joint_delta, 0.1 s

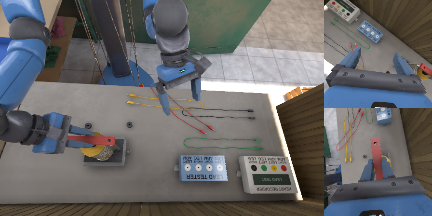R joints 6 44 69 35 -103 112, 698 -155 290, 16 55 -82, 96 -29 -1, 25. L joints -12 35 101 -13 -102 -164, 685 140 369, 58 10 -81, 18 -98 1, 94. Torso joints 777. Camera 835 -9 780, -33 20 -92, 29 95 10

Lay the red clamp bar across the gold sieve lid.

R500499484497516490475 L500500501500499500500
